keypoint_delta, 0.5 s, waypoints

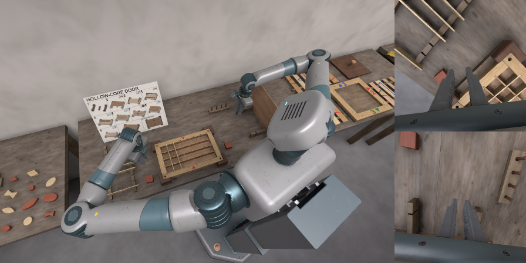R 280 962 736, 0 100 0, -33 0 94, 14. L -270 968 405, 0 100 0, 33 0 94, 24. Base. Camera 1904, 2 85 52, 100 -2 0

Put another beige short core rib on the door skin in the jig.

R500500500500500500500500500 L363517469471501500529500500 B500500500
